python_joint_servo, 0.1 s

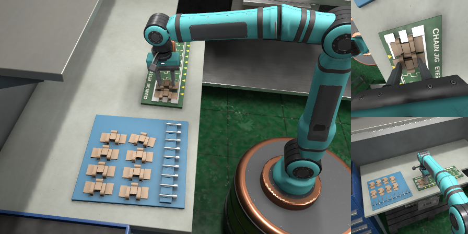R joints 15 2 102 -1 84 84, 621 -149 43, -14 2 -99, 98 -15 -15, 40. Camera 684 813 896, -7 -68 -73, -100 6 5
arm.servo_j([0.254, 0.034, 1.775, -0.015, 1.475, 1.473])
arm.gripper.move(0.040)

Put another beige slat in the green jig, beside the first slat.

arm.servo_j([0.257, -0.001, 1.822, -0.005, 1.372, 1.469])
arm.gripper.move(0.030)
